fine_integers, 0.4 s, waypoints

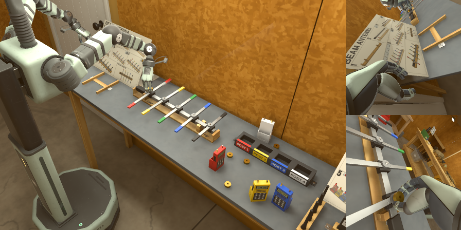R 497 -238 92, 1 1 -100, -84 -54 -1, 19, tips 12 22 104, 20 54 105, 4 52 104, -8 36 46. L 520 363 130, 0 0 -100, -50 86 0, 35, tips 13 -16 104, 20 -63 105, 6 -64 106, -8 -34 56. Base. Camera -376 -1242 1031, 55 53 -65, 68 -73 -2
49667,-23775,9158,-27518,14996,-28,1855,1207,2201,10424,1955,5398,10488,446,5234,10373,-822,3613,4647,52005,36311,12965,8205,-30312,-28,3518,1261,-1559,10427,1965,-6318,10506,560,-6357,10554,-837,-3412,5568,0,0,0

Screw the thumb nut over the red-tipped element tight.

49682,-23839,9080,-25670,17923,81,2115,1197,2087,10430,2011,5473,10500,445,5341,10381,-819,3575,4677,51979,36256,13004,8202,-30316,-46,3511,1279,-1621,10444,1961,-6287,10551,557,-6363,10550,-835,-3411,5534,-7,-7,-2
